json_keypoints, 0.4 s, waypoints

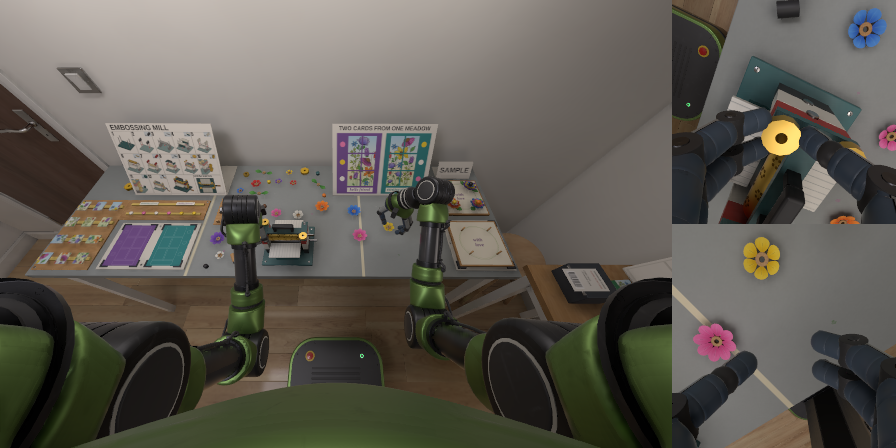R 525 -197 132, 0 0 -100, -55 -84 0, 38, tips 0 -28 146, 12 27 147, -12 28 147. L 485 253 141, -2 2 -100, 94 34 -1, 18, tips 0 18 145, 12 -17 147, -12 -17 146. Base. Head 0 57. Camera 103 0 800, 54 0 -84, 0 -100 0
{"right": {"points": [524.6, -196.5, 252.2, 540.8, -172.5, 132.1, 508.7, -221.3, 132.3], "thumb": [0.0, -28.1, 145.5], "index": [11.5, 27.5, 146.9], "middle": [-11.5, 27.5, 146.8]}, "left": {"points": [486.4, 251.3, 260.9, 502.6, 259.7, 140.7, 466.5, 246.6, 141.1], "thumb": [0.0, 18.2, 145.3], "index": [11.5, -17.3, 146.7], "middle": [-11.5, -17.3, 146.1]}, "base": [0.0, 0.0, 0.000], "head": [0.000, 1.000]}

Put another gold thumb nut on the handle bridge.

{"right": {"points": [524.5, -197.6, 252.1, 540.7, -173.5, 132.1, 508.6, -222.3, 132.2], "thumb": [0.0, -28.2, 145.5], "index": [11.5, 27.6, 146.9], "middle": [-11.5, 27.3, 147.1]}, "left": {"points": [485.3, 251.4, 262.3, 500.9, 259.4, 142.2, 466.3, 246.8, 142.5], "thumb": [0.0, 18.8, 145.3], "index": [11.5, -17.8, 146.7], "middle": [-11.5, -17.9, 146.1]}, "base": [0.2, 0.1, 0.000]}
